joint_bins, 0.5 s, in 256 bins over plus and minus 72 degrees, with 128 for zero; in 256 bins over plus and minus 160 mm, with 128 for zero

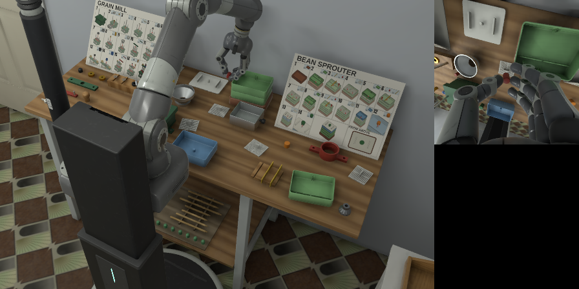R joints -9 49 -14 72 -1 79 44, 708 57 177, -9 17 -98, 21 -96 -18, 13, tips 0 -19 175, 30 16 178, 0 17 178, -30 14 178. Torso joints 817. Base. Camera -669 -621 1282, 63 33 -70, 48 -87 2

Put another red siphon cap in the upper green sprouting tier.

134 138 127 117 131 131 129 18 128 128 128 128 128 128 128 128 128 128 128 128 128 128 128 128
